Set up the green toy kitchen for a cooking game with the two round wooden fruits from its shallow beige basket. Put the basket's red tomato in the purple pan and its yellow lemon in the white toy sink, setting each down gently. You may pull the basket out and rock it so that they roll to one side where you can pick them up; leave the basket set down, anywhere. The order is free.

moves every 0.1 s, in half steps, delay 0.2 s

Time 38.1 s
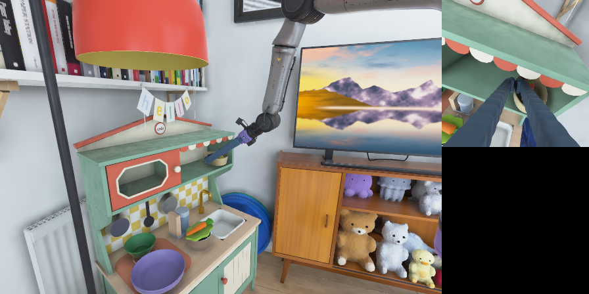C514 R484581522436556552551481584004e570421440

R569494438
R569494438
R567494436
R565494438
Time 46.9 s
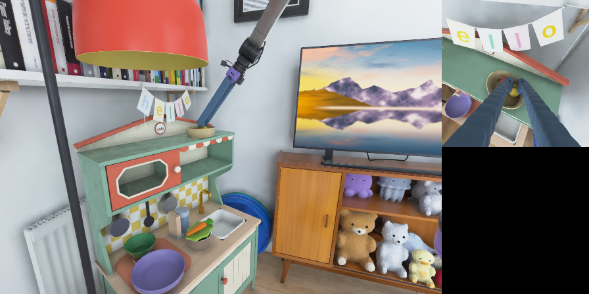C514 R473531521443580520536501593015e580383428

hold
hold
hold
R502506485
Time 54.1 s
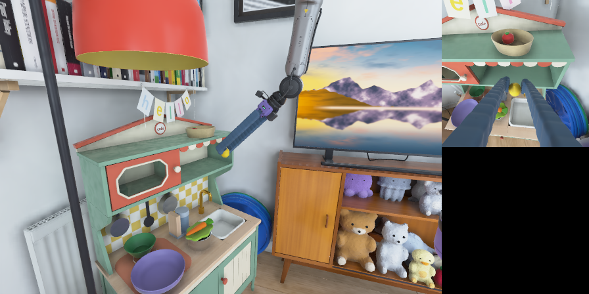C514 R501566495437569535562517576039e581390434

R506606507502504500500
R508606506500506500500
R508606506500506500500
R505604505502506500500
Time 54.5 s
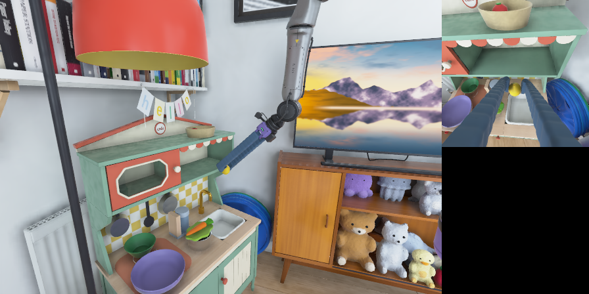C514 R502589496438569537565517574039e576411441

R506606507
R506606507502506500500
R508604506
R508604506502506500500
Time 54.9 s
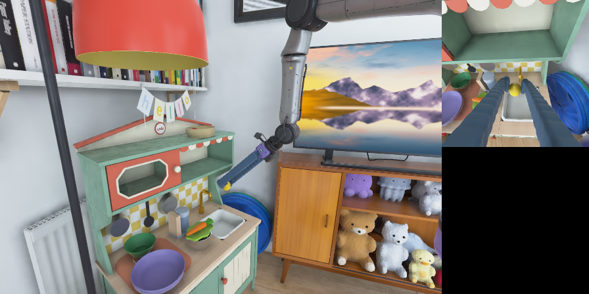C514 R503612498440569539567517573039e573433446

R506604507
R504606507500506500500
R500606508
R497604511502504500500
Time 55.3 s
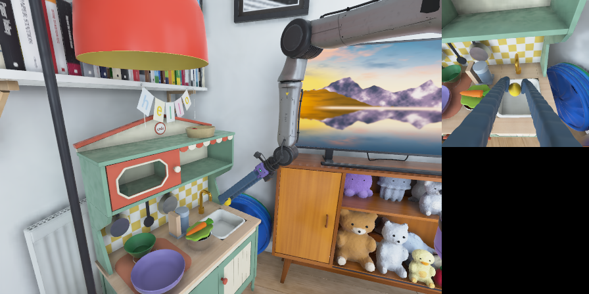C514 R504635500441570541569517570039e572456447

R493604514
R486602518
R480600519
R478592520
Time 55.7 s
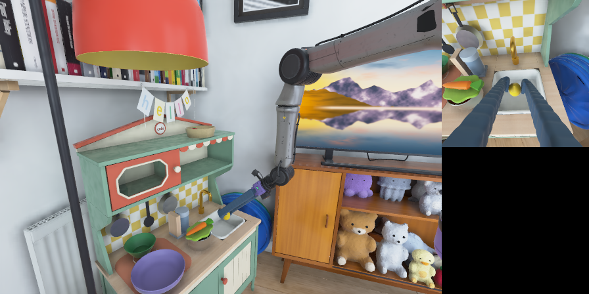C514 R501658503441570542570517570039e572479445

R480582517
R486562510
R493544506
R497530503500502502500
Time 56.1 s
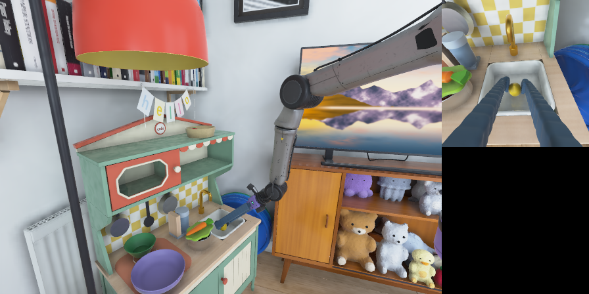C514 R497675506442570542570517570039e573498441

R500522500
R500512500
hold
hold
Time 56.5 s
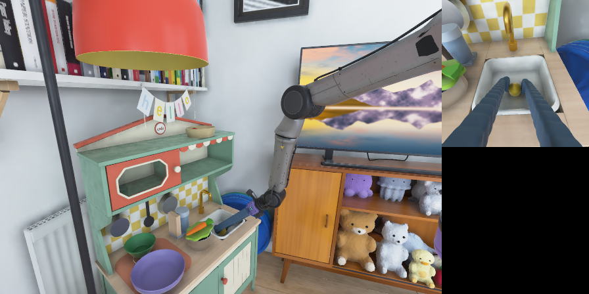C514 R497680507441569543570517569039e573504439

R502504500500500500517
hold
hold
hold
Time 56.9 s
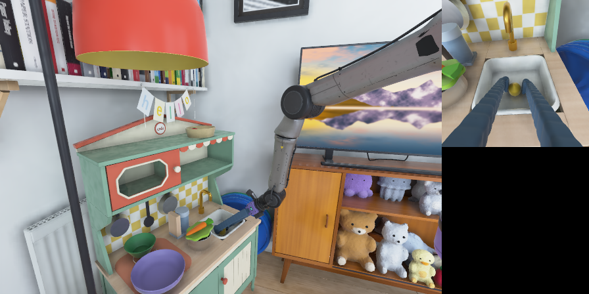C514 R497680507442569543570517569056e573504439

R503492497
R508476492
R516452488
R522430482
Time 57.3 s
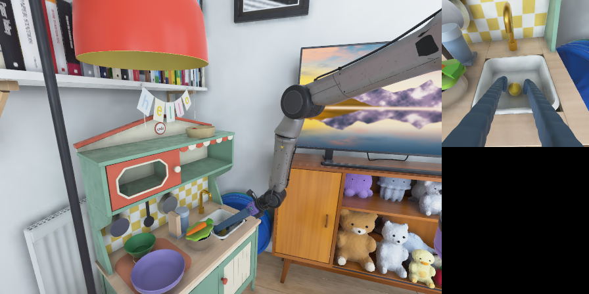C514 R497679506442569543570517569056e573504439

R528416479
R527408475
R523402478500498498497
R520398481500496498500
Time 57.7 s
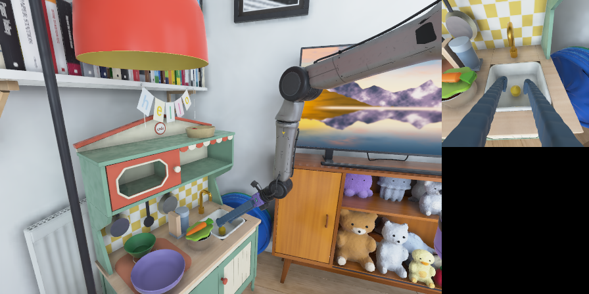C514 R503661501442569543571517569056e572483444

R513398484500494498494
R507396488500494498500
R502394491501494498496
R498394492501494498500
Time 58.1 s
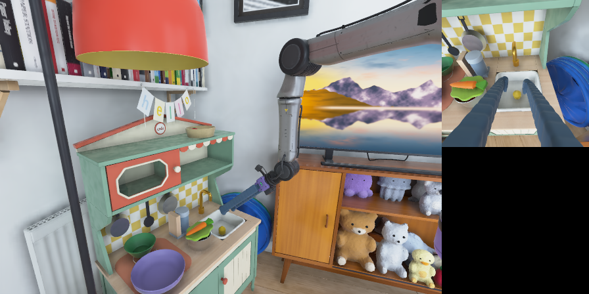C514 R506639498442569543569515571050e571459447

R495394495501492498496
R495394495501492496500
R497394497501494496496
R497394495501494498500
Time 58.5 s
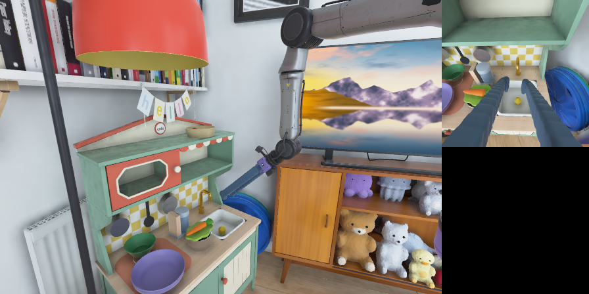C514 R505616497442570542566511574042e571436445

R495396495501492498496
R497396495501492496500
R497394495501492496496
R497394495501494498500
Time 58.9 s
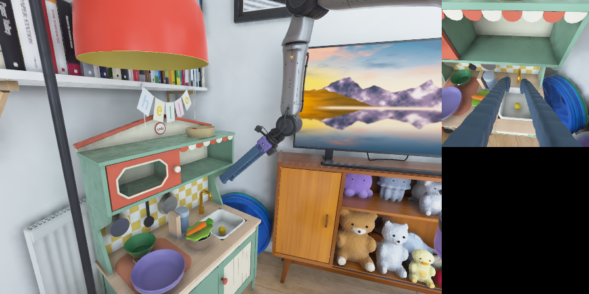C514 R505593495442571540563508577034e574413440

R497396495501494498496
R497396495501492498500
R497396495501492496496
R499396494501494496500
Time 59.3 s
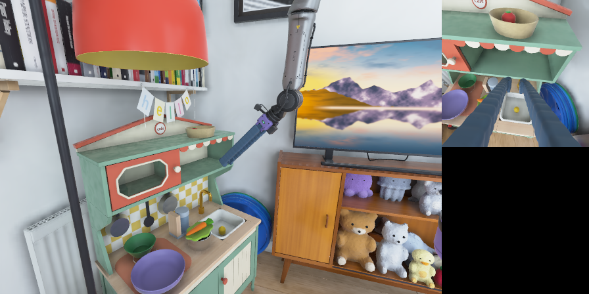C514 R504570494442571539560505580026e578391432

R497396495501494496496
R497396495501494498500
R495396497501492498497
R494398500501492498500
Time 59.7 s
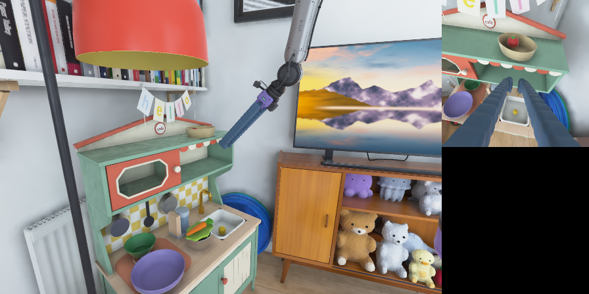C514 R503547493442572538557502582018e584371421

R485406508
R473422517500496498500
R467444525
R471466524
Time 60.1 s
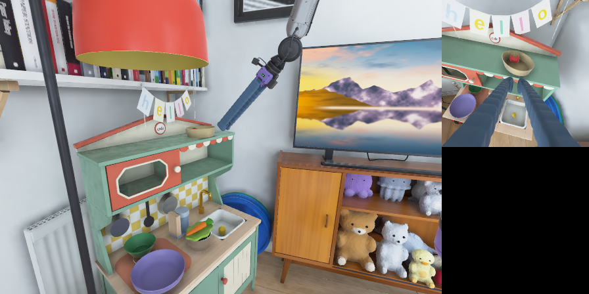C514 R499526494442573536553500585015e590358411

R481482515500500500497
R493492506500500502497
hold
hold
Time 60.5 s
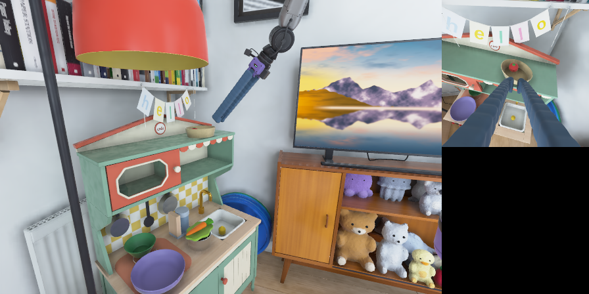C514 R495521498442574536553500585012e590356410

hold
hold
hold
hold
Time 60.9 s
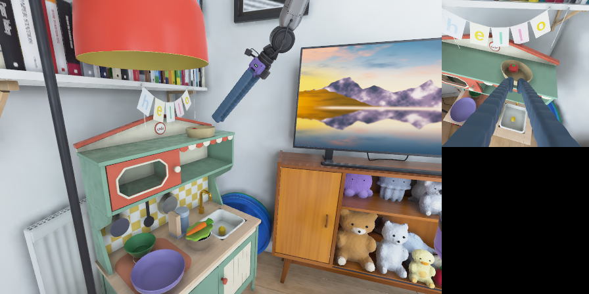C514 R494521498442573536553500585012e590356410

R487504507500500498500
R469508516
R447512526499502496500
R434512531497502495500
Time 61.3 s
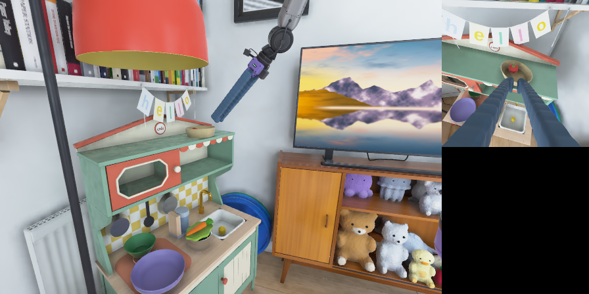C514 R491522500443574535553500585012e588358410

R439510530497502495500
R451506527
R461506524500502498500
R461504524
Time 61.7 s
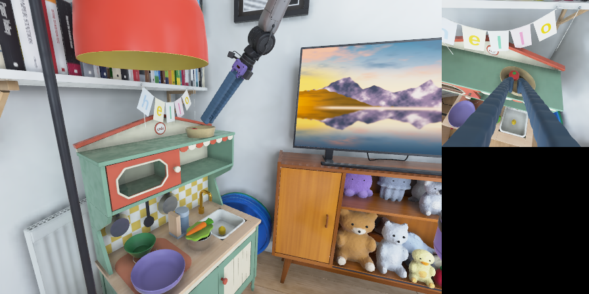C514 R478525506446577534554500584012e580365412

R458506521500500498500
R456506521500502498500
R458504521500502498500
R460506522500502498500
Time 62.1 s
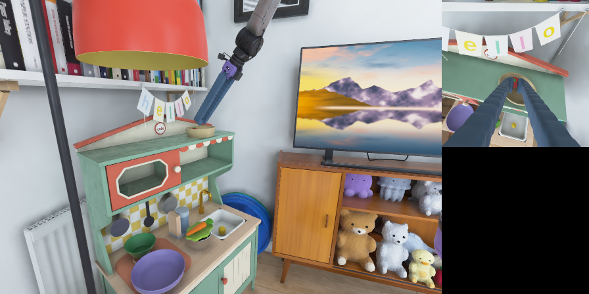C514 R469526510448579533554500584012e574371414

R466516521
R471526517500500500500
R481528513
R489524507
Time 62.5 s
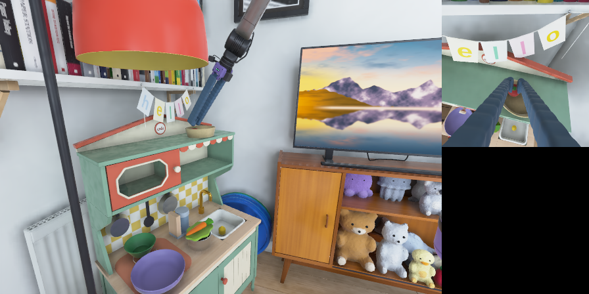C514 R461530514450580532555500584012e569378416

R499514502
hold
hold
hold
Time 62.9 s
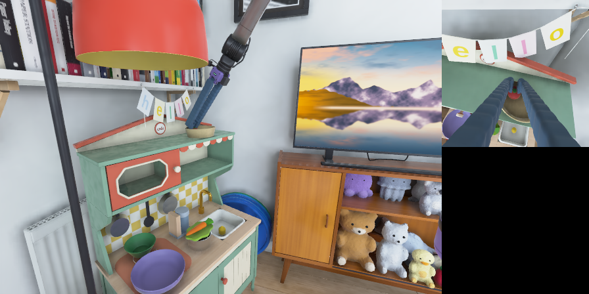C514 R460532515450580533555500584012e567381417

R514506497
R525506492
R536506489
R538506488
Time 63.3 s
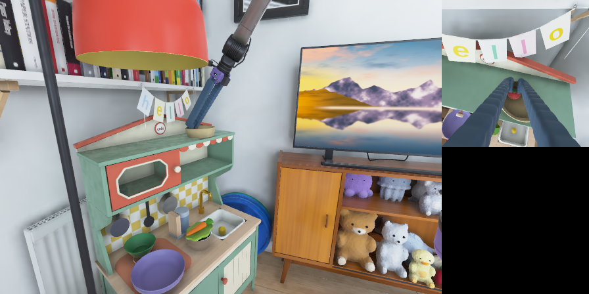C514 R461532515450580533555500584012e568380417

R534506489
R528504489
R518498491498502500500
R511490495496506501540
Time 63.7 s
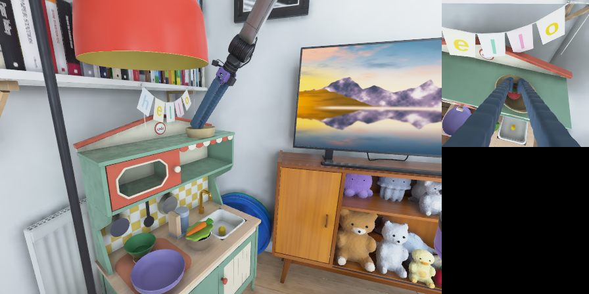C514 R467532513449580533555500584012e571377417

R510490498491514504540
R510494500487518507534
R508498500488520509500
R506498500487520507500
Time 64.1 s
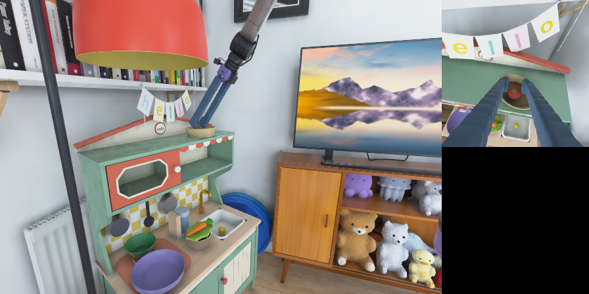C514 R469530513450580533562506578053e572375416

R506498499491514506500
R504498499495510503500
R504500499497506503500
hold
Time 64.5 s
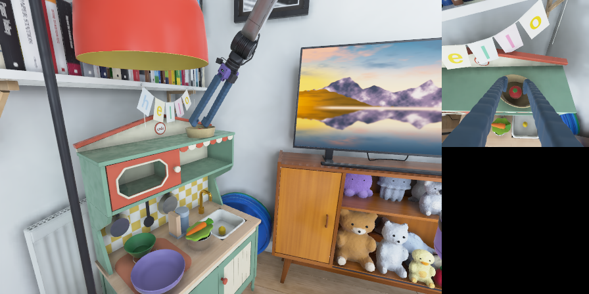C514 R469530513450580533570515570053e573374416

hold
hold
R504502499
hold
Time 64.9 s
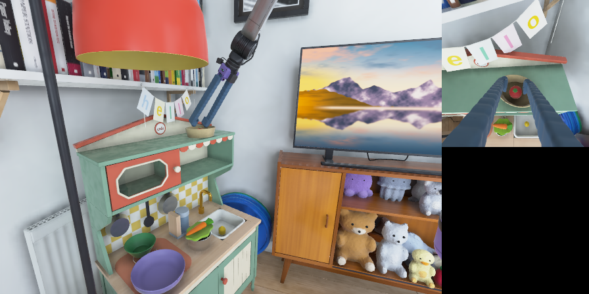C514 R469530513450580533570516569053e573374416

R504506499501502498500
R504512501505506497500
R502520501509508494500
R501528498509508494500
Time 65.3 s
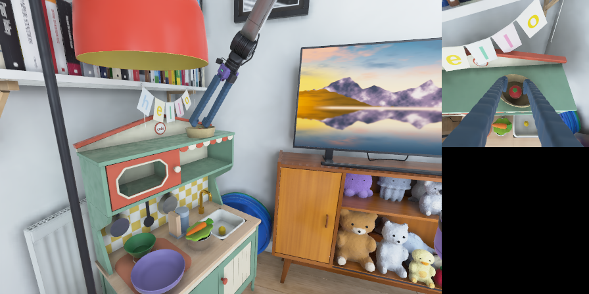C514 R469531514451580535572514568053e572375415

R501532498
R506532499
R508524500502502500500
hold
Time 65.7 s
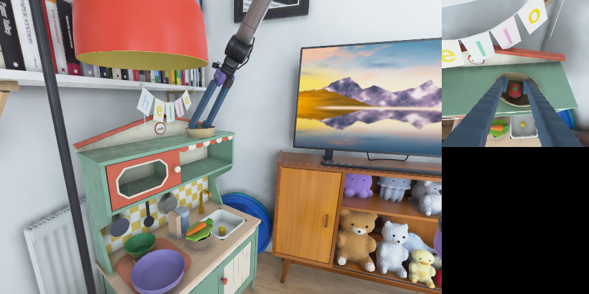C514 R469537513455580540575509566053e567378414

hold
hold
hold
hold
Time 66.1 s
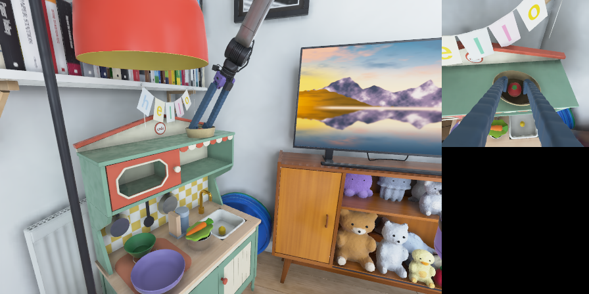C514 R469538513456580541575508566053e566378414

R508500500
R508502500
R508502498
R505502497
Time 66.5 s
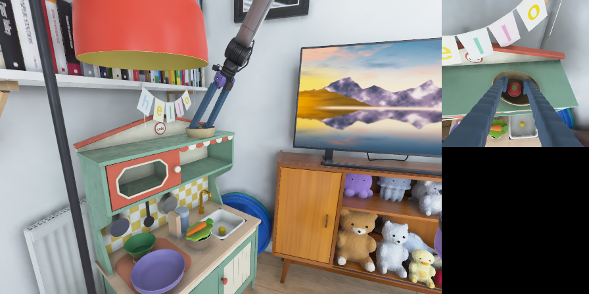C514 R469538514456580541575508566053e567378414

hold
hold
R506502499500500502483
hold
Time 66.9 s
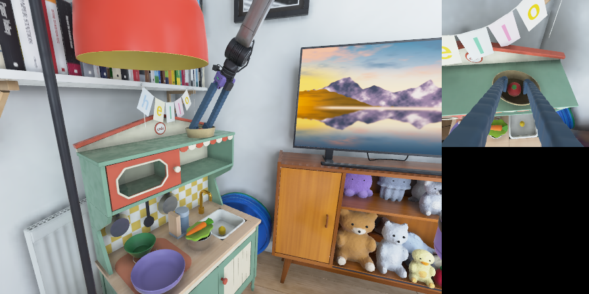C514 R470538514456580541575508566053e567378414

hold
R503502497500498500500
hold
R506492499
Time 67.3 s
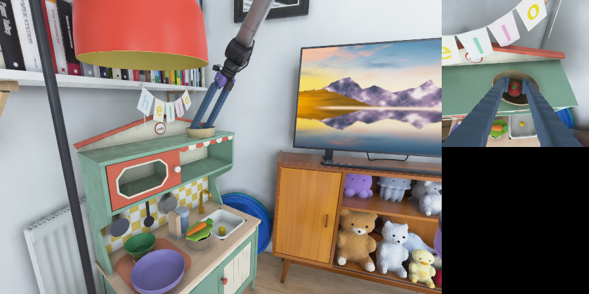C514 R469538513456580540575508566043e567378414

R506476499500500502490
R507460496
R512450491500500500500
R522452482
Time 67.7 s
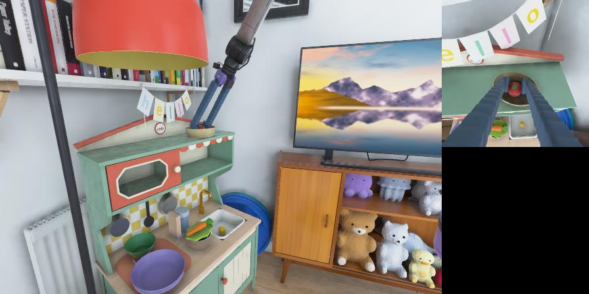C514 R470533514455579541575509566043e569375413

R534458473
R534468473
R531482476
R521494485
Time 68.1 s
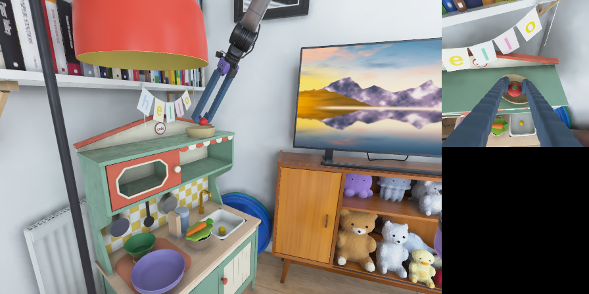C514 R474523510455579541575508566043e573366408

hold
hold
hold
R506502499500500500500
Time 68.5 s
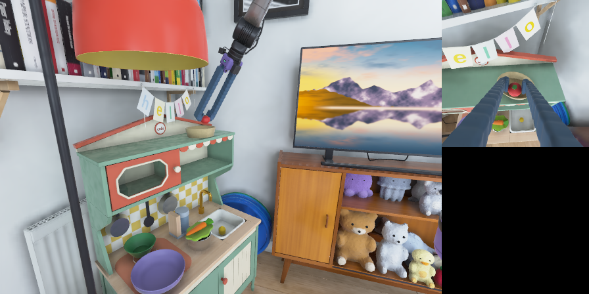C514 R476522508455580540575508566043e575364407

hold
R507502496
R511504487500496500500
R516504480500492500500
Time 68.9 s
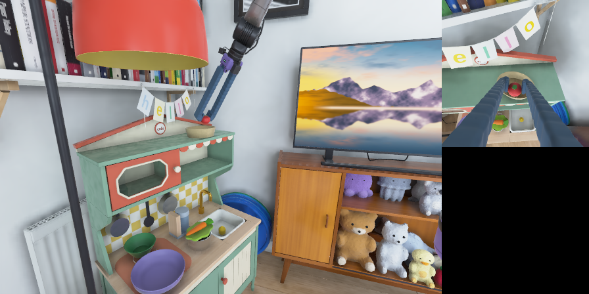C514 R477522508456580540575508566043e575364407

R517504477500492502500
R520504474499490502500
R525508469498486500500
R528506462500484500500
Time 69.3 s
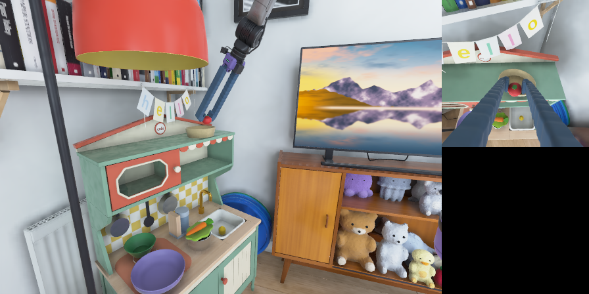C514 R479522503454580538571508570043e577361406

R529506458500484500500
R533508451498482500500
R545512431498474500500
R553516413499466502500
